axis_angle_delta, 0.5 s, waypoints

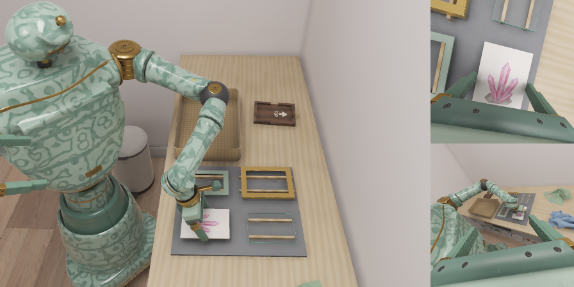R 390 -182 475, 12 85 -51, 97 -22 -14, 110. L 532 150 53, 23 23 -95, 71 -71 1, 104. Base. Camera 994 -254 1028, -50 48 -72, 70 72 0

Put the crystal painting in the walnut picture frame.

right position: 0.0 0.0 0.0
left position: -3.2 9.1 5.0; rotation: 0.25 0.24 -0.94 1.0; gripper: 10.2
base: 0.0 0.0 0.0
